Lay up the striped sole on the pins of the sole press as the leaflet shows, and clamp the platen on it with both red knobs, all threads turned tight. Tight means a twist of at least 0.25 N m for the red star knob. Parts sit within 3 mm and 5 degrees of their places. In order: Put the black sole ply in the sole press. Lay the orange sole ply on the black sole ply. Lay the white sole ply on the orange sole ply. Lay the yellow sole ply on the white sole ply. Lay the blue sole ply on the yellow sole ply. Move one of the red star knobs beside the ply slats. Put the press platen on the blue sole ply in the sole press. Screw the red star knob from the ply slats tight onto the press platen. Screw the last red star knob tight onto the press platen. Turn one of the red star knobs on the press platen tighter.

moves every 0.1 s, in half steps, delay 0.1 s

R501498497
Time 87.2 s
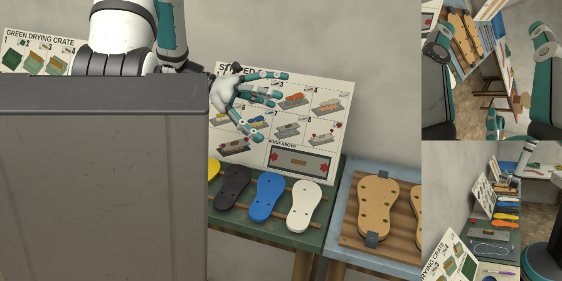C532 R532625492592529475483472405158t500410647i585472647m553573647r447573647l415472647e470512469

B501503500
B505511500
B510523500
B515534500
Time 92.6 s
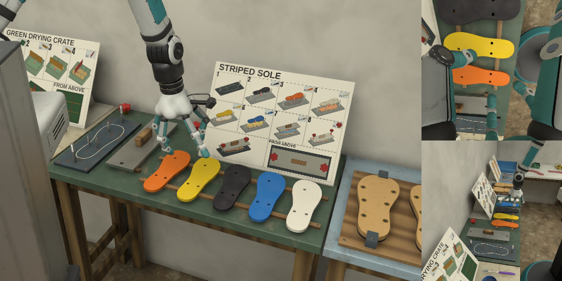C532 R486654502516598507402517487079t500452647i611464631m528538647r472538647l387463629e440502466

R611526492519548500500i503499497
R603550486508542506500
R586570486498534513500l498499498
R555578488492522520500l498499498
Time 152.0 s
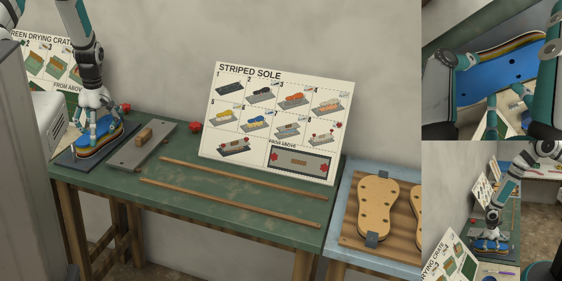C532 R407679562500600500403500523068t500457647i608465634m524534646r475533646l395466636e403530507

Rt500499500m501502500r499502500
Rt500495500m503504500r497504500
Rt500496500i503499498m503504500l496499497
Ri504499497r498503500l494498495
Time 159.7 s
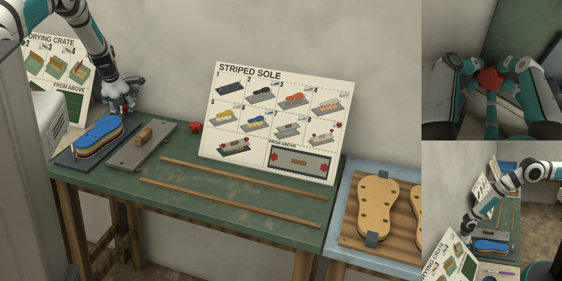C532 R418686614514593535420532448040t500468646i525492647m515521646r484521646l470491647e403559516

hold
Rl514503495
hold
Rr507491495
hold
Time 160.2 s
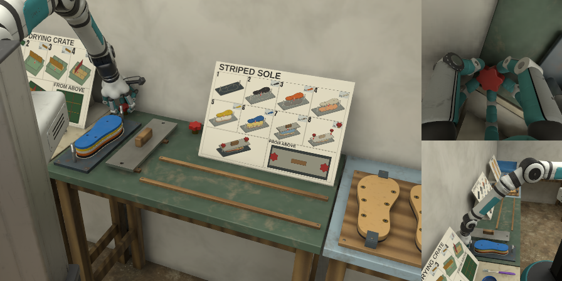C532 R418686614514593535420532448039t500468646i525492647m515520646r485521646l471491647e403559516

R501494497
R501474497
R501448497
R500424500
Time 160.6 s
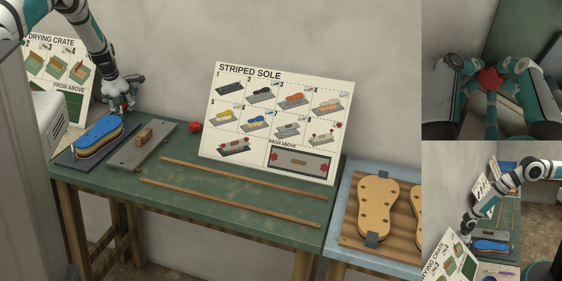C532 R418681614514593535420532448039t500468646i525492647m515520646r485521646l471491647e403555515

R503414495501500502500i486505493m493492495l514503494
R509416478500502500500
R521430457497508499500
R535456429494524502500
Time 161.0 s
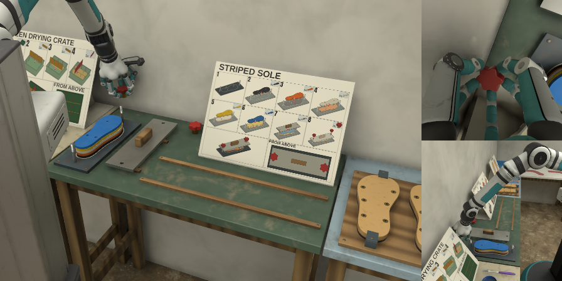C532 R421663608516593534418532452039t500468646i525493647m514521646r484521646l471491647e404538511

R547482408494542506500
R550498403492558509500
R546500411491568511500
R542500418491572510500
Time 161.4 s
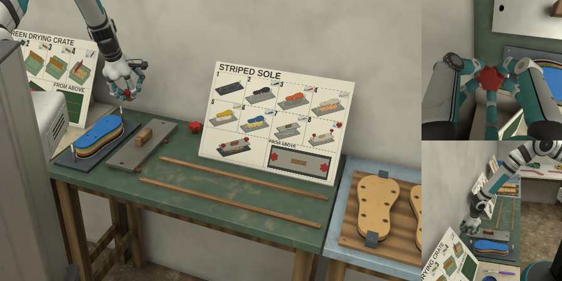C532 R430662590520595523404524484039t500468646i525493647m514521646r484521646l471491647e408528506

R540500423492574507500
R536498427492574503500
R535498429492574501500
R536498431493572498500
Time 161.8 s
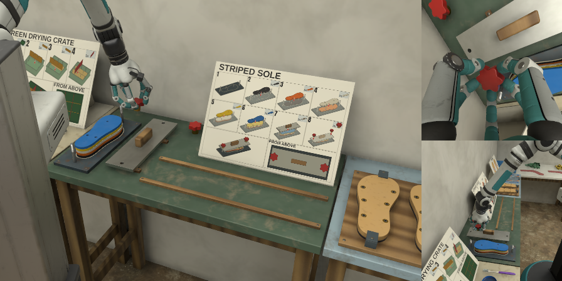C532 R439662572525597503412522541039t500468646i525493647m514521646r484521646l471491647e410525503

R537500428496572495500
R540500423497572492500
R540500419496572489500
R545500409496568487500
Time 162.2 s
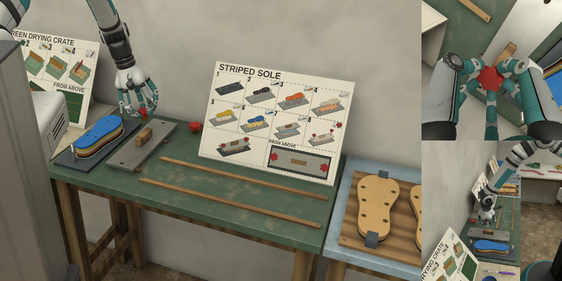C532 R446662557528595488441527576039t500468646i525493647m514521646r484521646l471491647e414523502

R549504401497558486500
R548514406499540490500
R543528414498522494500
R536542427t500508497i485505493m494492496r507492496l514504494
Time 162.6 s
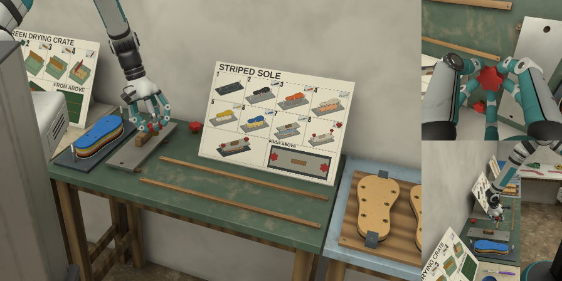C532 R456666537530593478470531590039t500468646i525493647m514521646r484521646l471491647e421521499

R531552435
R527560442500500500500
R523560450
R518550460
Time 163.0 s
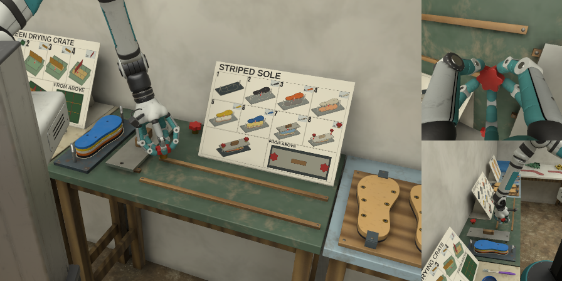C532 R463678525529593477471531590039t500469646i525493647m515521646r484521646l471491647e428527500

R512538473
R506528485
R502522493
hold
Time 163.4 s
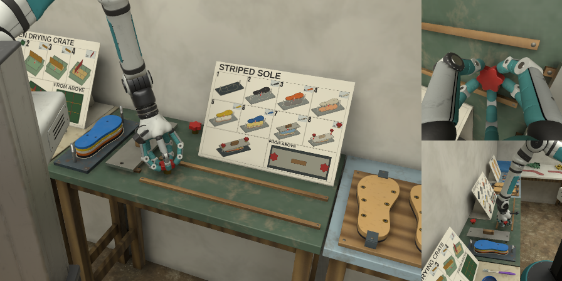C532 R464686521530593477471531590039t500469646i525493647m515521646r484521646l471491647e430532501

R499502498
hold
hold
R499498498
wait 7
Rt500505498i489504495m495494497r505494497l511502496
Rt500502499i497501499m499498499r502498499l503501499
Rt500499500i501500500m500501500r500501500l499500500
hold
Rt500499500i501500500m501501500r500501500
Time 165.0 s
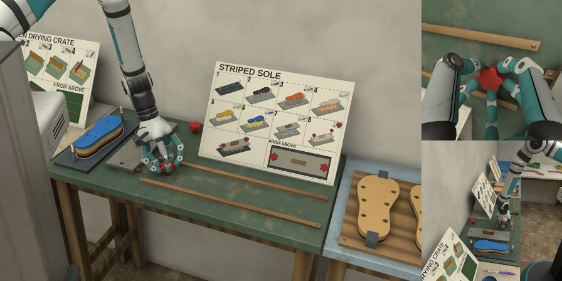C532 R464686521530593477471531590043t500467646i527492647m515523647r483523647l469491647e430533501

Rt500499500r499501500l500499500
Rt500496500i503499500m502503500r498503500l497499500
Rt500493500i509496500m506507500r494508500l493497500
Rt500491500i513495499m508510500r493509500l491496499
Rt500494500i510496500l494497499
Rt500498500r497504500
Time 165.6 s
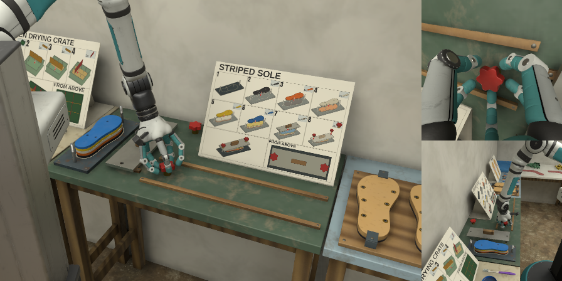C532 R464686521530593477471531590061t500459646i536489646m521530647r478530647l462488647e430533501

Rt500501500i502499500
hold
hold
R499482498
R499466498
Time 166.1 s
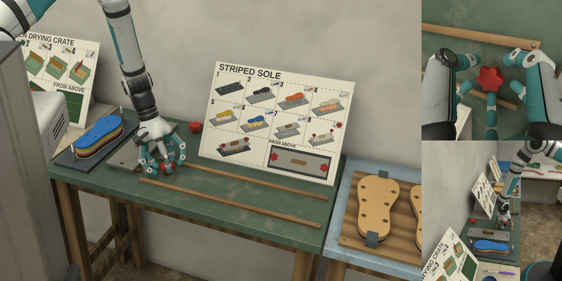C532 R464685521530593477471531590066t500459646i539488647m524533647r476533647l461487646e430532501

R499452496503500501500
R497446491504500507500
R496450482513500519500
R496460476521500531500
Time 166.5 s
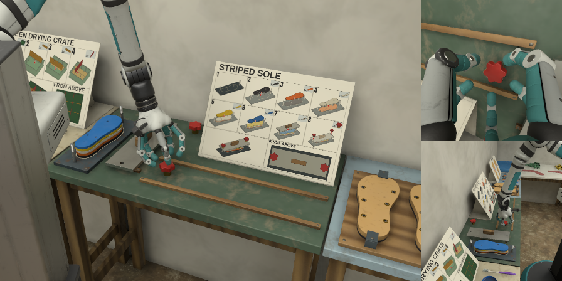C532 R464675520526594480469528591066t500459646i539488647m524533647r476533647l461487646e430521494

R497470480524500532500
R499476485522500528500
R501484489518500521500
R500490494511500515500
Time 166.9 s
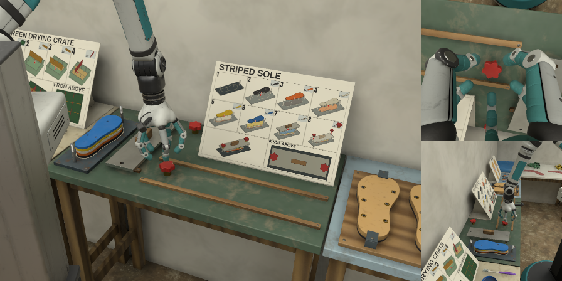C532 R463669517505600496466505594066t500459646i539487647m524533647r476533647l461487646e437514484

R499494496507500508500
hold
hold
R499498498
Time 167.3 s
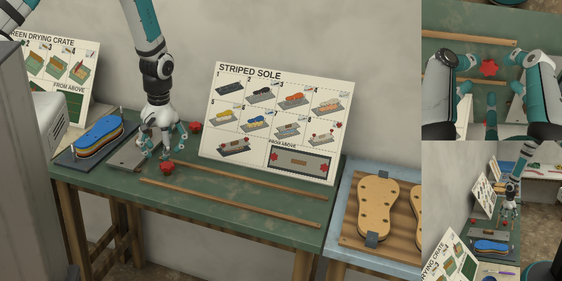C532 R462669516500600500466500594066t500459646i539487647m524533647r476533647l461487646e438513483

hold
Rt500499500i502499501m501501500r499502500l498500501
Rt500489503i516495503m507509503r494509503l483494504
Rt500474505i539487502m517523504r484523504l458486501
Rt500461501i560481489m522529501r479530501l445482492
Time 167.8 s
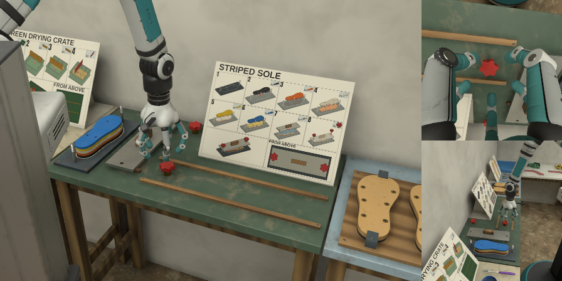C532 R463669516500600500466500594102t500441651i564479651m535548651r466547651l434478651e438513483

Rt500466498i551483485m520527498r480528498l451484485
Rt500479497i532490485m514520496r485520496l465489481
Rt500487497i515495490
Ri510497491r496505498l489497491
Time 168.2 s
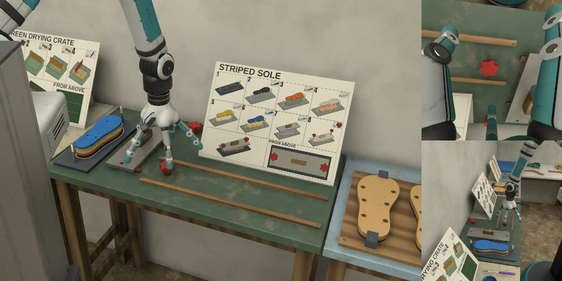C532 R463669516500600500466500594158t500412648i606466635m551571648r448571648l392465633e438513483

Rt500497499
R498490501500496500500t500504500m499498500r501499500
R497470503500486500500t500509500m497495500r503495500
R491462518500472500500t500511500m495493500r505493500
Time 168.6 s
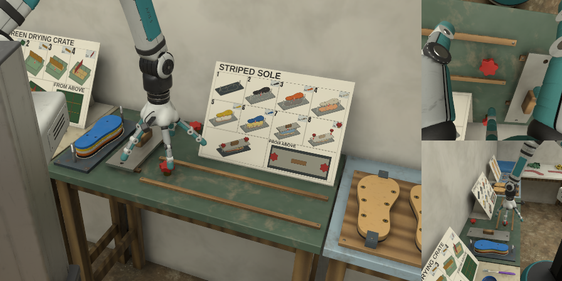C532 R462666517500600500461500592157t500414647i612464629m551570647r449570647l387464629e437511482

R477478550500458500500t500510499m494492499r506492499
R463498584500448500500t500508499m494492499r506492499
R455508604498446501500t500506500m494492500r506492500
R455512606500450500500t500505500m494492500r506492500
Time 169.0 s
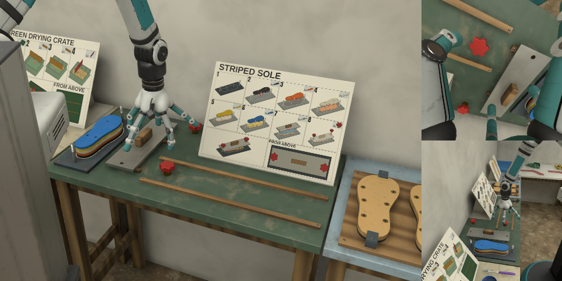C532 R455664533500600499432501573132t500425646i612464629m543560647r456560647l387464629e430514488

R458514594500454500500t500506500m494491500r507491500
R462516582503460501500t500507500m493491500r507491500
R467522572503464501500t500507500m493491500r507491500
R474524560502470499500t500508500m493491500r507491500
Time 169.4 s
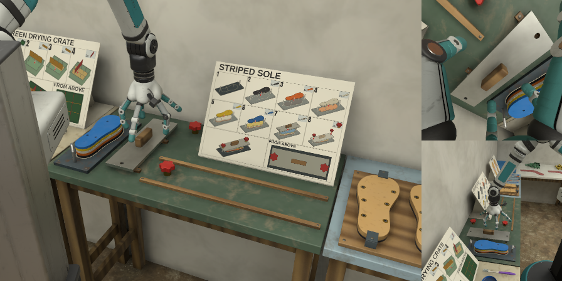C532 R447668552500600499412500548110t500433647i612464629m535549647r464550647l387464629e425522498

R481520544502478499500t500508500m493491500r507490500
R488512527501486502500t500508500m493490500r507490500
Rt500508500m493490500r507490500
R500498500502498499500t500508500m493490500r507490500
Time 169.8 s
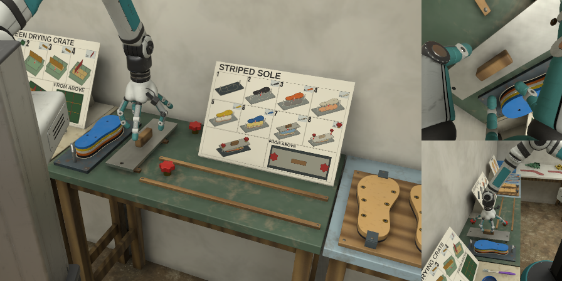C532 R444672559500600499407500538084t500443647i612464629m527538647r472538647l387464629e424528501

Rt500509500m493490500r507490500
Rt500510500m493490500r507490500
Rt500511500m497495500r503496500
Rt500511500m497496500r503496500
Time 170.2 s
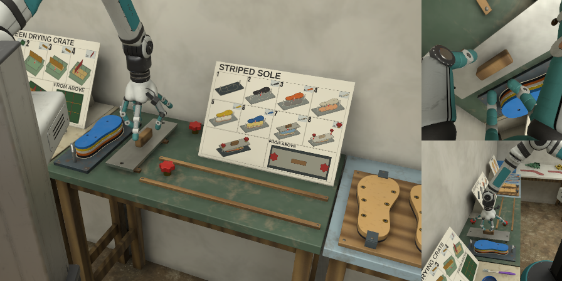C532 R444672559500600500407500537059t500455647i612464629m520527647r480528647l387464629e423527501

Rt500511500m498497500r502497500
R497510497t500511500m497495500r503495500
R494524494t500511500m496495500r503495500
R496532493t500505500r503496500
